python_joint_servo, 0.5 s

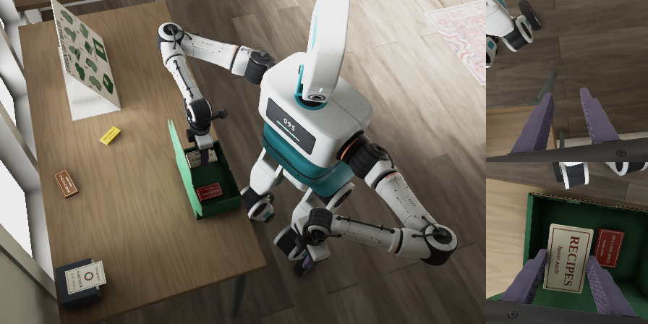R joints 104 59 -102 133 96 -85 95, 325 -214 122, 0 0 -100, 36 93 0, 59. L joints 122 72 -115 132 100 -88 37, 329 290 152, 0 0 -100, 34 94 0, 40. Torso joints 341. Base. Camera 868 493 1514, -39 -36 -85, -74 67 6
right.servo_j([1.817, 1.023, -1.781, 2.329, 1.667, -1.484, 1.662])
right.gripper.move(0.059)
left.servo_j([2.129, 1.264, -2.008, 2.299, 1.754, -1.534, 0.645])
left.gripper.move(0.040)
torso.move(0.341)
base.move(0.000, 0.000, 0.000)

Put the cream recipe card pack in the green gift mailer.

right.servo_j([1.658, 1.007, -1.868, 2.316, 1.456, -1.375, 1.686])
right.gripper.move(0.045)
left.servo_j([2.129, 1.265, -2.008, 2.300, 1.754, -1.534, 0.645])
